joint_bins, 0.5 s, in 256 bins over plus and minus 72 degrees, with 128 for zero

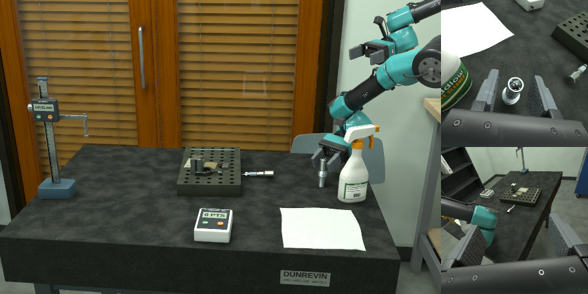R joints 19 5 108 78 48 64, 549 -334 1194, 76 62 -20, 63 -78 -2, 94. L joints -30 59 84 94 -83 131, 655 21 936, 51 75 -42, 83 -56 -1, 46. Camera 671 1413 1538, 20 -91 -38, -98 -21 0

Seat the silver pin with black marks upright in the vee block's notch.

128 128 128 128 128 128 255 128 128 128 128 128 128 0
